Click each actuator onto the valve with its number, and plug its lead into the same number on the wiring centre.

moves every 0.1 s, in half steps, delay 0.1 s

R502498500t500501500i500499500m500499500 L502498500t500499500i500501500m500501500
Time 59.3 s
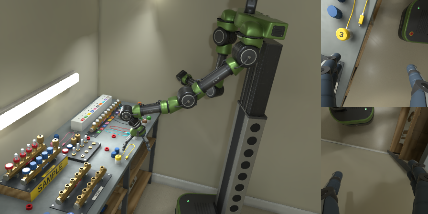C525 R579752811500600500400500496126t500425646i512574647m488574647e614692742 L489751626500600500600500504126t500575645i512426647m488426647e552664629

R500498494504496498500t500509500i500491500m500491500 L502500496500494502500t500491500i500509500m500509500
R497498486512492495500t500512500i500488500m500488500 L503504490498486504500t500488500i500512500m500512500
R491500474520484493500t500511500i500489500m500489500 L503510480496474508500t500489500i500511500m500511500
R486498465528478491500t500510499i500490499m500490499 L501514472495464510500t500489500i500511500m500511500
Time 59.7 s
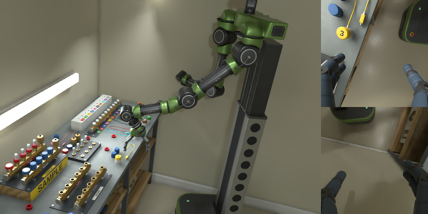C525 R579752811501600503400502494112t500435646i512564647m488564647e615692742 L489752626499600499600501508113t500566646i512436647m488436647e553665629

R480498461533472488500t500511500i500489500m500489500 L498518464495456512500t500489500i500511500m500511500
R476498459537468488500t500511500i500489500m500489500 L496520458495452512500t500489500i500511500m500511500
R474498459537466488500t500512500i500488500m500488500 L492522454497450512500t500489500i500511500m500511500
R472498461535464488500t500511500i500489500m500489500 L489522452497450510500t500489500i500511500m500511500
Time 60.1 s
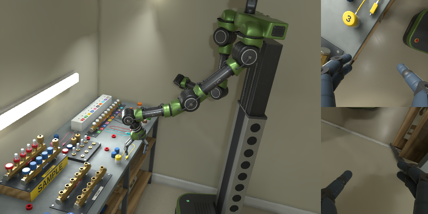C525 R576751805506598521402510480087t500447646i512551647m488551647e621692736 L488755620494600496595507530088t500553646i512448647m488448647e556667626

R470498464536462490500t500511500i500489500m500489500 L489522448497450510500t500489500i500511500m500511500
R470500464534462490500t500511500i500488500m500488500 L491518446497450510500t500489500i500511500m500511500
R468500464534460492500t500501500i500499500m500499500 L493516446498448508500t500493500i500506500m500506500
R468498466532460492500t500513498i500490499m500490499 L497512446498448508500t500488498i500509499m500509499
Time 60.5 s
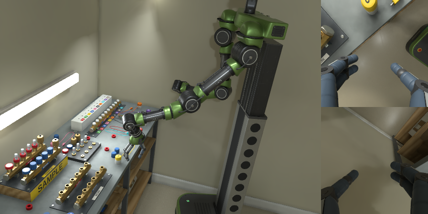C525 R571751800506591540409521465061t500460646i512538647m488538647e628691735 L486758613490599492583513554062t500540646i512461647m488461647e556667621

R468498466532460492500t500504500i500496500m500496500 L503506450500448506500t500497500i500504500m500504500
R470498468532460492500t500505500i500495500m500495500 L512502453500448504500t500489498i500509499m500509499
R470500468530458494500t500513497i500489498m500489498 L518496457502450504500t500476493i500519496m500519496
R468500468528456495500t500501500i500499500m500499500 L522492461502450504500t500501500i500501500m500501500
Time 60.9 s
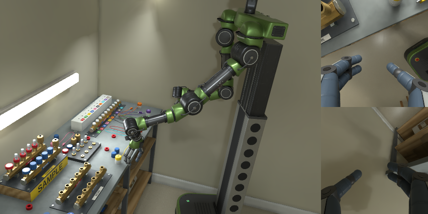C525 R566751795500583556419533451050t500466645i512533647m488533647e633690737 L486759605490599489565515575045t500531645i512469646m488469646e558668617

R470500468528456495500t500498500 L528486464504450504500i500495501m500495501
R468498468526456495500 L532484466504450502500
R470498468526456495500 L536480468506450500500
R470500468524454493500 L540478470506450500500
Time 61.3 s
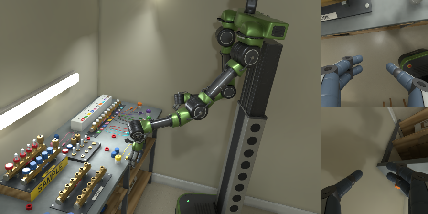C525 R560750790488574566433543439048t500467645i512532647m488532647e637689741 L490758599492599488542514589048t500533645i512468647m488468647e565673615

R472500467524454493500i500501500m500501500 L547476472508450500500
R472500467524452493500 L553474475508452500500
R472498465522452495500 L559470475510452497500
R474500465522452493500 L565470477510454497500
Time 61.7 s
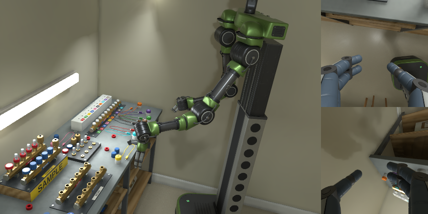C525 R555750785474566570451554431049t500466645i512533647m488533647e639689745 L497754595495599490517510598050t500534645i512467647m488467647e574679614

R476500465520452493500 L571470476510456497500
R478500465520452493500 L579474478510458497500
R480500463518452491500 L577482488510462497500
R482500461518452491500 L570492500510470497500
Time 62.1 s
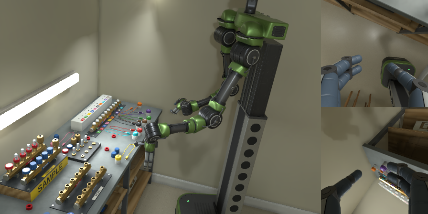C525 R551750779458560569472563428050t500466645i512533647m488533647e642688750 L508750591498600495494505600050t500534645i512467647m488467647e585684615

R486500461516452491500 L551504513508476498500
R488500461516452491500 L529514522506482498500
R492500460515452489500 L511516521504486498500
R494500458515452489500 L503510516
